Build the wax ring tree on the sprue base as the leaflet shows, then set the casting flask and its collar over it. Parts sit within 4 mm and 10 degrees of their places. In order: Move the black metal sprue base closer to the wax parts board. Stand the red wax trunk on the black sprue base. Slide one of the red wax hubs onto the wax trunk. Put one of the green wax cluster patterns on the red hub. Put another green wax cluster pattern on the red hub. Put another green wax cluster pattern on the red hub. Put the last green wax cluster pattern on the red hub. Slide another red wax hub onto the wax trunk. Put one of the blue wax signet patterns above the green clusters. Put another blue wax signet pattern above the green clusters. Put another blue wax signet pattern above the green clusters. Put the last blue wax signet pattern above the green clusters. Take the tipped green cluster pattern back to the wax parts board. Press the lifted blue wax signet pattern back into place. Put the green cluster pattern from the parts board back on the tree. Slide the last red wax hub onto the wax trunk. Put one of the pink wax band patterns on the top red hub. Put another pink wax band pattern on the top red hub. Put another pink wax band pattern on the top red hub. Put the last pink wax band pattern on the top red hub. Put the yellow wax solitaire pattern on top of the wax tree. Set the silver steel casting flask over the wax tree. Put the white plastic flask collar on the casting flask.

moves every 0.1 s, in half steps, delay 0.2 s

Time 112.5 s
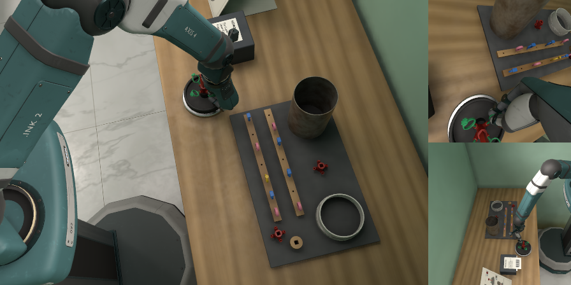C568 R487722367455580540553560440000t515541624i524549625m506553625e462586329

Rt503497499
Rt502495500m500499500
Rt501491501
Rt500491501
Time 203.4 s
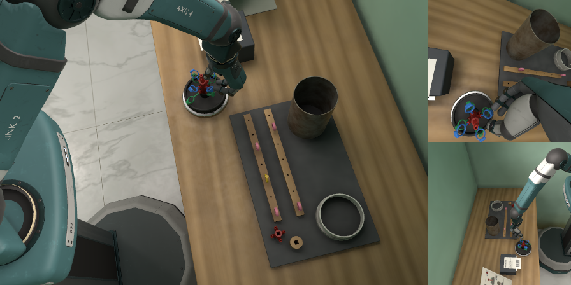C568 R489704368441579519573562469018t515530624i524563626m506563626e458576324

R495498514502462500500
R493500514502462500500
R493500514502464500500
R493498514502464500500
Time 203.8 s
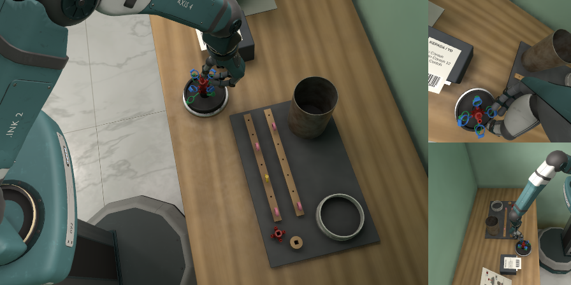C568 R487703370438578502578562492018t515530624i524563626m506563626e457577326

R493496514502462500500
R493498514502462500500
R493498514500464500500
R491498511500464500500
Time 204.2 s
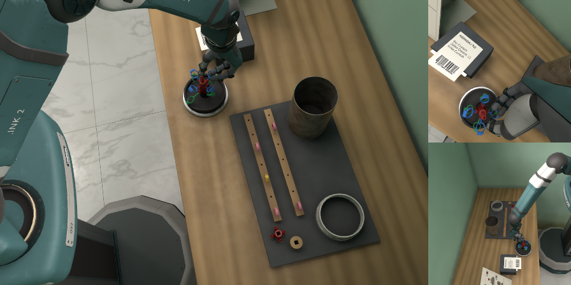C568 R486703373439578486577562515018t515530624i524563626m506563626e456578328

R491498511502462500500
R491498511502462500500
R491498511500464500500
R491498511500464500500
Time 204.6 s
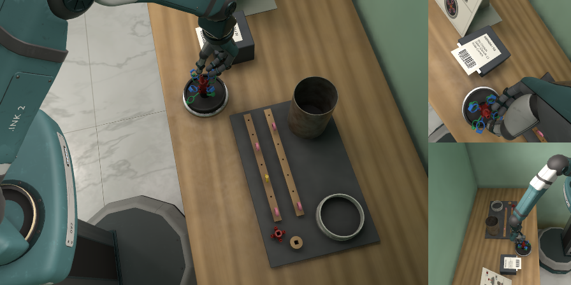C568 R484703375446578470569562536018t515530624i524563626m506563626e455579330

R489498511502462500500
R489498511502462500500
R489498511500464500500
R489500509500464500500
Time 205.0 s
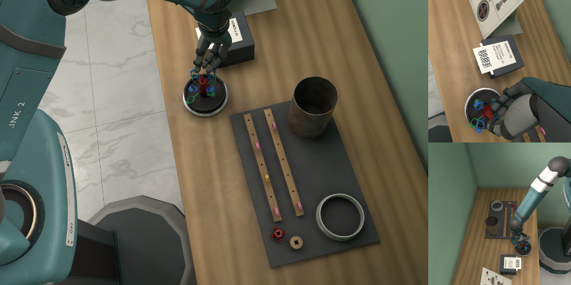C568 R482702377456579457556562555018t515530624i524563626m506563626e453580332

R489500509502462500500
R489500509502462500500
R489500509500464500500
R487502509500464500500
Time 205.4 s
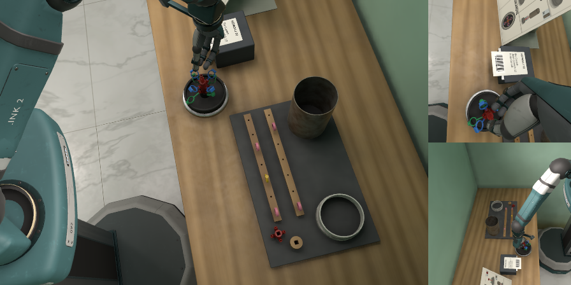C568 R480702379472579446536561570018t515530624i524563626m506563626e451581334

R487502509500462500500
R489502507500462500500
R489502507502464500500
R487502507502464500500
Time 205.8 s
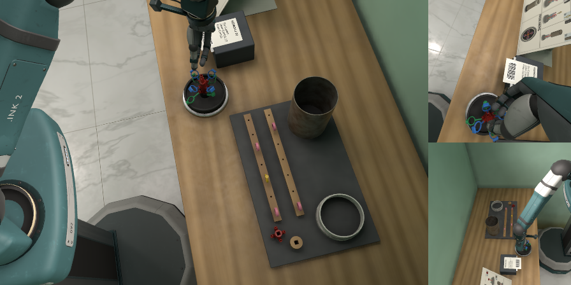C568 R478703380486579440518561577018t515530624i524563626m506563626e449582336

R487502507500462500500
R487504507500462500500
R487506507500462500500
R488506505502464500500
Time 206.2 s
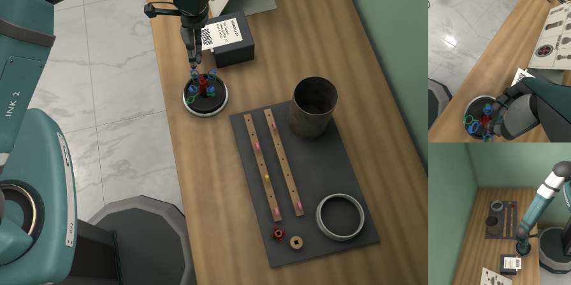C568 R476704382505579439493561579018t515530624i524563626m506563626e447582337

R488506505502464500500
R488508505500462500500
R488510505500462500500
R488510503500464500500
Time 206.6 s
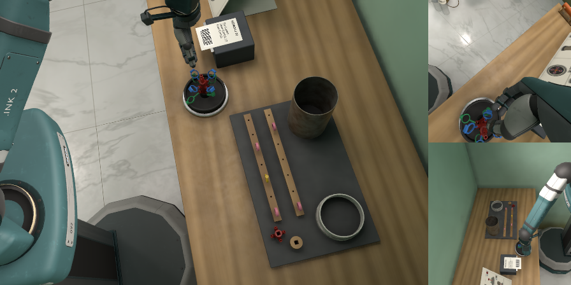C568 R474705383520580443473560575018t515530624i524563626m506563626e445582339

R488510503502464500500
R490512501502464500500
R492512499500468500500
R496514498500476500500
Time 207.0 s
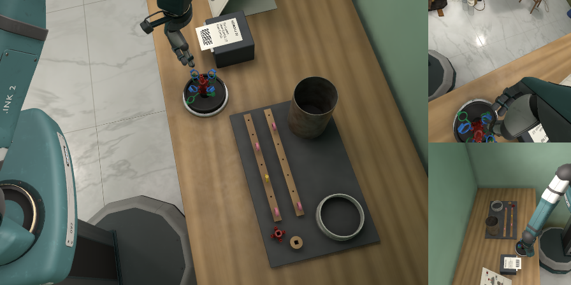C568 R472708384536580452452560564018t515530624i524563626m506563626e443583340

R500514496500484500500
R500512496500490500500
R500506496
R500502498
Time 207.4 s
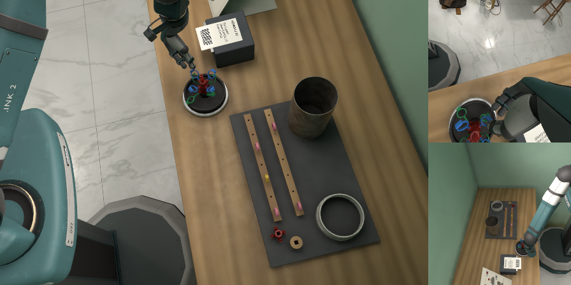C568 R472710384541580456445560558018t515530624i524563626m506563626e443584341

hold
hold
R506506494
R511514487500502500500
R511518485500504500500
